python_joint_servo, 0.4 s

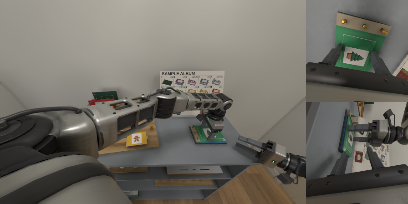R joints 73 25 -125 39 27 70 133, 567 -103 68, 11 98 -19, -17 20 96, 50. L joints 75 -1 -89 36 80 -80 -12, 568 37 28, -1 0 -100, 78 63 0, 73. Torso joints 466. Base. Camera 108 53 503, 63 49 -60, 62 -79 0
right.servo_j([1.271, 0.430, -2.173, 0.678, 0.466, 1.220, 2.313])
right.gripper.move(0.050)
left.servo_j([1.313, -0.022, -1.551, 0.635, 1.399, -1.391, -0.217])
left.gripper.move(0.073)
torso.move(0.466)
base.move(0.000, 0.000, 0.000)

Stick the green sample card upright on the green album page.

right.servo_j([1.270, 0.429, -2.174, 0.675, 0.466, 1.222, 2.314])
left.servo_j([1.312, -0.018, -1.555, 0.645, 1.391, -1.386, -0.208])
left.gripper.move(0.087)
